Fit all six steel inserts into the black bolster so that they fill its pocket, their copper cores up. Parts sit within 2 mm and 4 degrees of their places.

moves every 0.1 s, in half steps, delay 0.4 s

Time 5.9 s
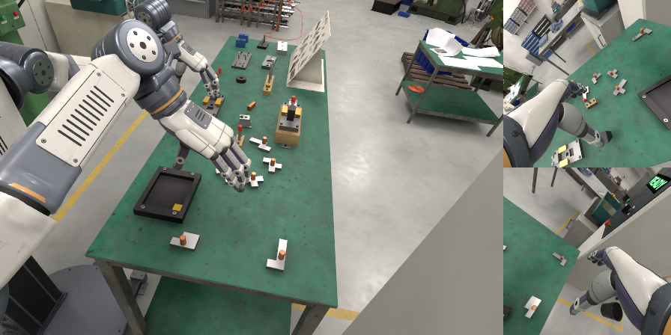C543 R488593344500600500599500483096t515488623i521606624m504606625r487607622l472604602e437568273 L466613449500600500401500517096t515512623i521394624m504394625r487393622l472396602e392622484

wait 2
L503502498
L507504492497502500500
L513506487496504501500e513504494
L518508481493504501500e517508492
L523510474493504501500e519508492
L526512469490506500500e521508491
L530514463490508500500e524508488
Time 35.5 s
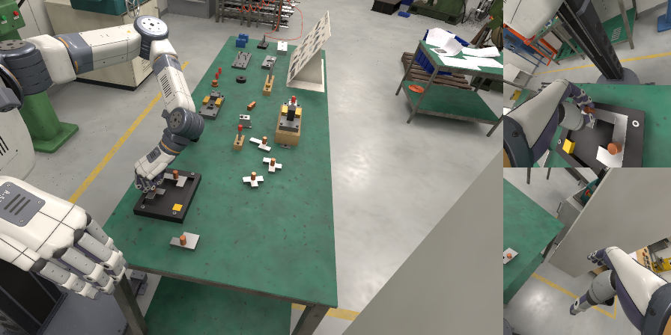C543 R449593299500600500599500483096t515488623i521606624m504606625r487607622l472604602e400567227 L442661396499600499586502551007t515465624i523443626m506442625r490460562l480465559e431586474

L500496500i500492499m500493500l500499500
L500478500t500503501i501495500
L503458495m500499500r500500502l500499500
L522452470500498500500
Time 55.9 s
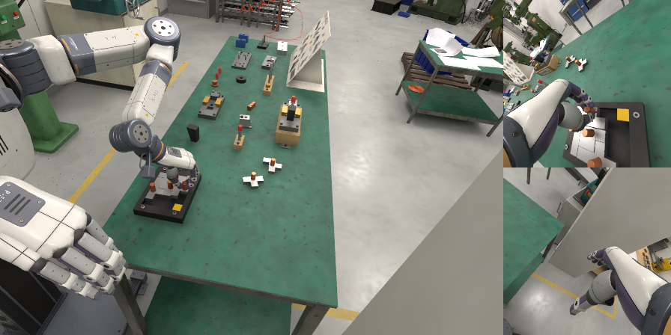C543 R449593299500600500599500483096t515488623i521606624m504606625r487607622l472604602e400567227 L464659397500600506408503461006t515464624i524443625m506442625r490460563l480464559e443583462

L500508503
hold
L498500501
hold
hold
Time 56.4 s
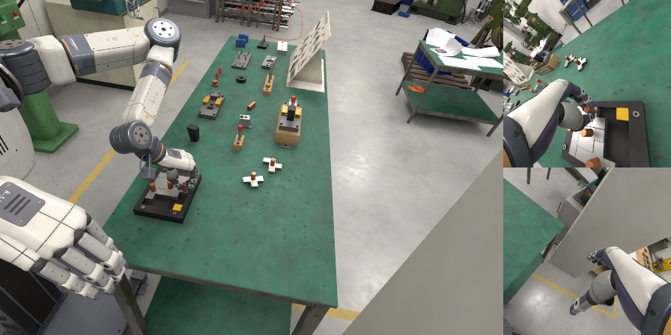C543 R449593299500600500599500483096t515488623i521606624m504606625r487607622l472604602e400567227 L464661397501600506408503461006t515464624i524443625m506442625r490460563l480464559e443584462

Lt501490497i499505498m500504498l500501501
Lt500501500i500501500m500501500l500499500
Lt500502500i500498500m500498500l500499500
Lt500504500i500496500m500496500l500499500
Lt500508500i500492500m500492500r500500501
Lt500508500i500492500m500492500r500500502l500499501
L500498500t500505500i499495500m500495500
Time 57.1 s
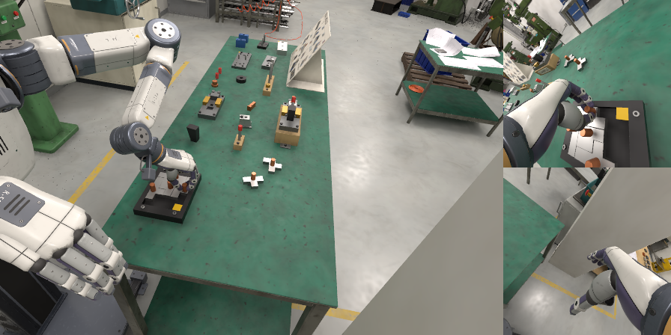C543 R449593299500600500599500483096t515488623i521606624m504606625r487607622l472604602e400567227 L464661397501600506408503461009t515465624i525441625m506441625r490460562l480464559e443584462

L500482500r500500502e498484501
L503462500r500500502l500499500
L525454508500492500500l500499500
L553456519498480501500l500499500
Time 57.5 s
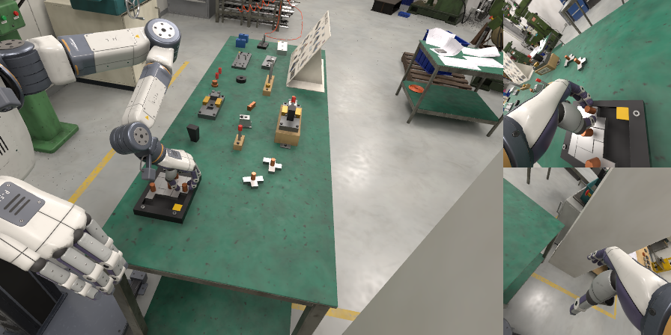C543 R449593299500600500599500483096t515488623i521606624m504606625r487607622l472604602e400567227 L463661397500600506408503461025t515473624i524433625m506433625r490460564l479463559e443584462

L581470530497470500500l500499500
L594486535497464500500e502488496
L600496538497462500500e510490487
L601498537496460498500
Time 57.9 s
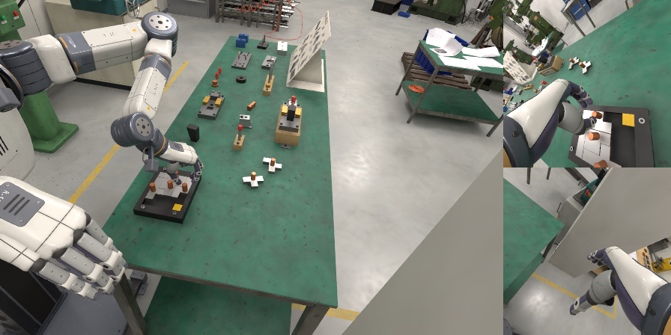C543 R449593299500600500599500483096t515488623i521606624m504606625r487607622l472604602e400567227 L469653399500600506411503455025t515473624i523433625m506433625r490460566l479462560e441579464

L598500537496458498500
L598502537498460497500
L596506536498464497500
L590514533499468498500e525510464
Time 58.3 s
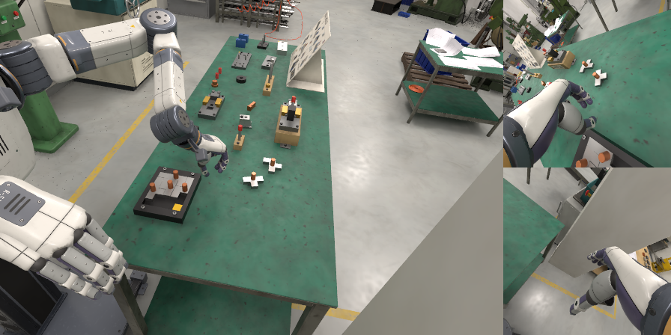C543 R449593299500600500599500483096t515488623i521606624m504606625r487607622l472604602e400567227 L489651407499600503426501433025t515473624i523433625m506433625r490460566l479461559e442578462

L566524524499476498500e522510467
L538532513500484497500
L518524506500492497500
L505510503
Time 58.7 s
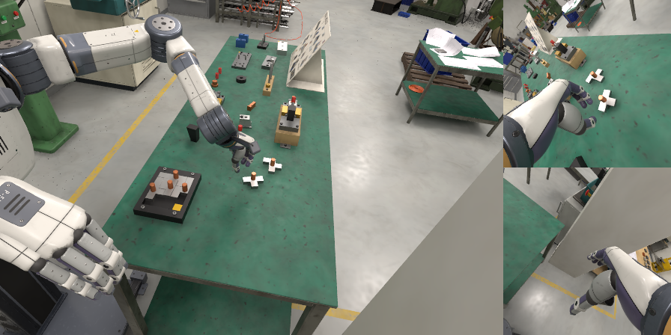C543 R449593299500600500599500483096t515488623i521606624m504606625r487607622l472604602e400567227 L507652413499600500445500417025t515473624i523433625m506433625r490460566l479461559e446580458

hold
hold
L502512499t500498500i500503500m500503500
L502522499t500496500i500504500m500504500
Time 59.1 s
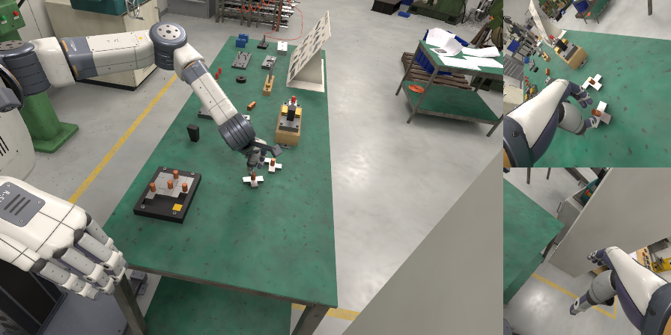C543 R449593299500600500599500483096t515488623i521606624m504606625r487607622l472604602e400567227 L515657416500600500454500411025t515473624i523433625m506433625r490460566l479461559e450582452

L502528499i500504500
L500526500t500497500i500504500m500504500
L500522500t500497500i500504500m500504500
L500514500i500504500m500504500
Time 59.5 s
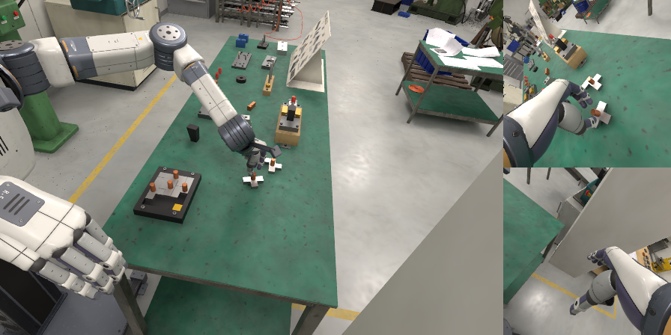C543 R449593299500600500599500483096t515488623i521606624m504606625r487607622l472604602e400567227 L515659416500600500454500411021t515471624i523435625m506435625r490460566l479461559e450584452

L500506500t500497500i500505500m500504500
Lt500497500i500505500m500504500
Lt500497500i500505500m500504500
Lt500499500i500501500m501500500
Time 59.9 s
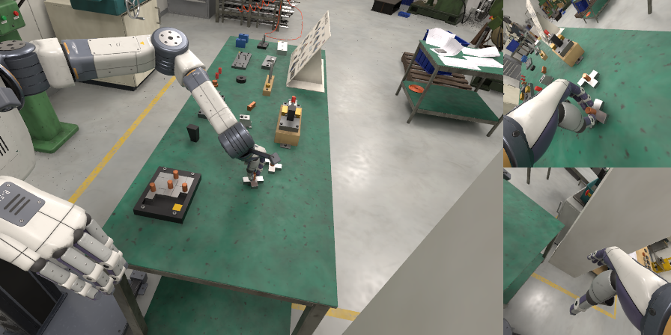C543 R449593299500600500599500483096t515488623i521606624m504606625r487607622l472604602e400567227 L515663416500600500453500412013t515468624i523440625m506440625r490460566l479461559e450586451

Lt500492497i499504498m500503498r500500499l500500499
Lt501484494i498508496m500506496r500500497l501500497
Lt502481493i498510496m499508496l502502499
hold
hold
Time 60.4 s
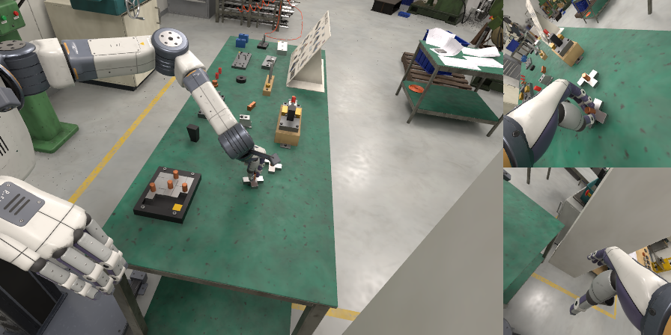C543 R449593299500600500599500483096t515488623i521606624m504606625r487607622l472604602e400567227 L515664416500600500453500412010t515467625i524442626m507442625r490460566l479461559e450586451

Ll501502501
hold
Ll501501501
hold
hold
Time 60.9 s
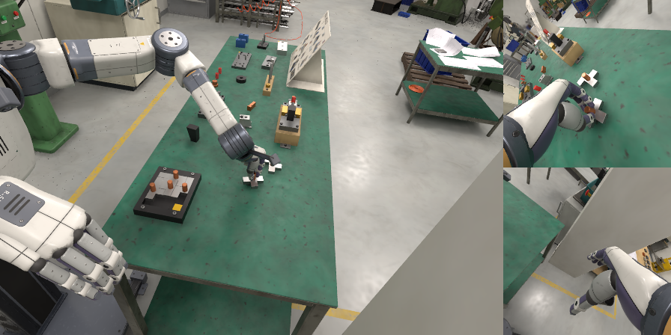C543 R449593299500600500599500483096t515488623i521606624m504606625r487607622l472604602e400567227 L515664416500600500453500412007t515465624i524443625m506443624r490460563l480464559e450586451

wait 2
L500476500
L497452500500504500500
L491434495500520500500e483464527
L480432491500538500500e471456541
L465444485500554500500
L453464479500564500500
L447482476498566501500
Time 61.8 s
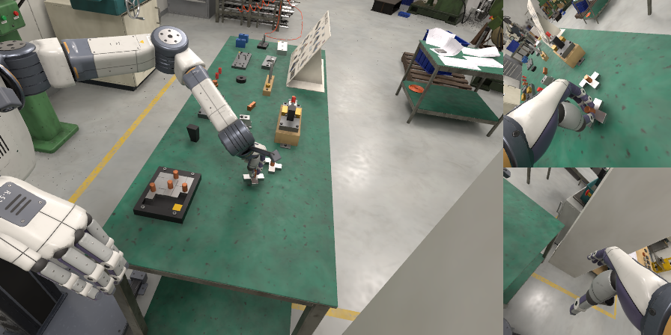C543 R450593299500600500599500483096t515488623i521606624m504606625r487607622l472604602e400567227 L515658416500600500451500413007t515464623i524443625m506443624r490460563l480464559e449582454

L447490476498568501500
L448496477500568500500e450496550
L453496479500568500500
L454498478498568501500
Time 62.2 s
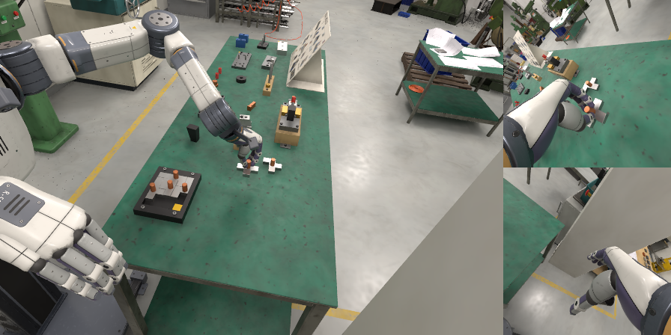C543 R449593299500600500599500483096t515488623i521606624m504606625r487607622l472604602e400567227 L507648412500600500421500439007t515464623i524443625m506443624r490460563l480464559e440578465

L455498479498566501500
L455500479498566501500
L457500481498568501500
L457498481497568500500e460500524
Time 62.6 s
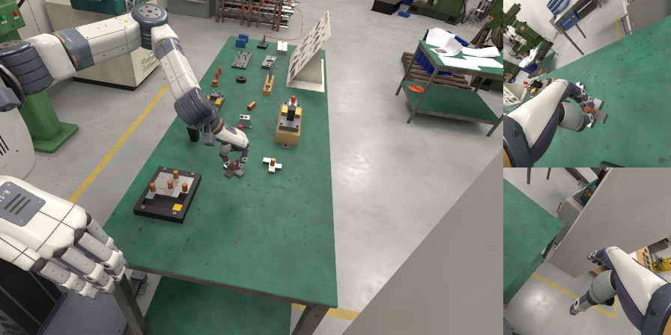C543 R449593299500600500599500483096t515488623i521606624m504606625r487607622l472604602e400567227 L496647408500600501401500484007t515464623i524443625m506443624r490460563l480464559e430578475

L457498481497568500500
L458498480500566500500
L459500481500566500500
L459500481498568501500
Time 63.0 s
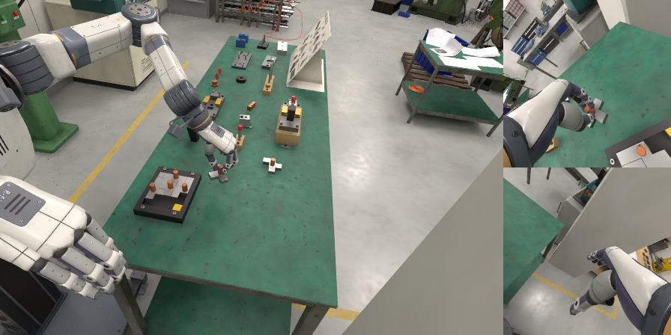C543 R449593299500600500599500483096t515488623i521606624m504606625r487607622l472604602e400567227 L488647404500600501404499526007t515464623i524443625m506443624r490460563l480464559e423579480

L457500481498568501500
L457498481498568501500
L457498481500568503500
L457498478501568502500e521496488
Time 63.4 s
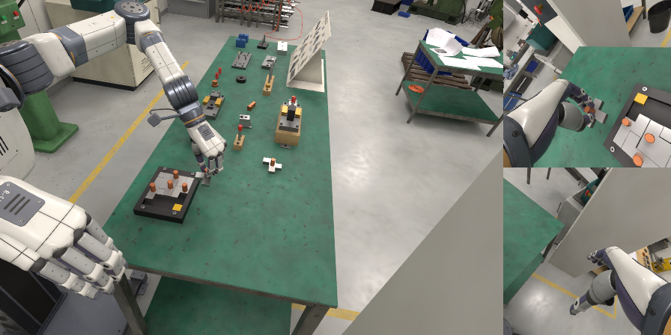C543 R449593299500600500599500483096t515488623i521606624m504606625r487607622l472604602e400567227 L478647399501600501431500573007t515464623i524443625m506443624r490460563l480464559e417580484

L454500478500570500500e526494484
L454498478500568500500
L451500478500568503500
L450500476500568503500
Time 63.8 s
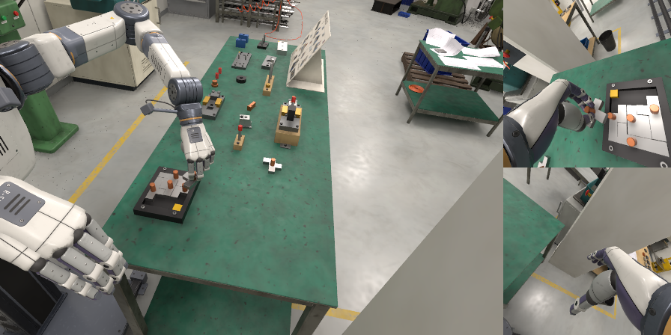C543 R449593299500600500599500483096t515488623i521606624m504606625r487607622l472604602e400567227 L470647396500600500468500595007t515464623i524443625m506443624r490460563l480464559e417580483

L448500477500568500500
L447502476500566500500e540496470
L446506474500562500500e542494466
L455512479501550502500e539496466
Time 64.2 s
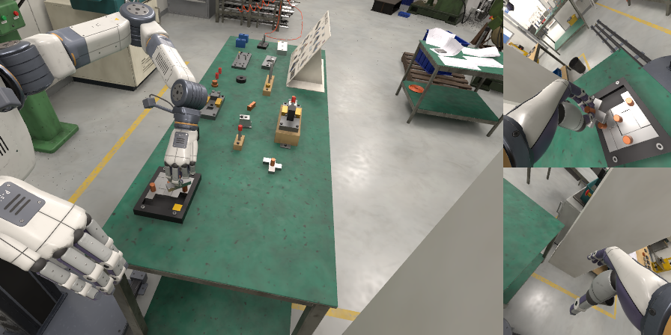C543 R449593299500600500599500483096t515488623i521606624m504606625r487607622l472604602e400567227 L459647391500600500523500597006t515464623i524443625m506443624r490460563l480464559e425580478

L469516487501536502500
L484512493498518501500
L493504498498506501500
hold
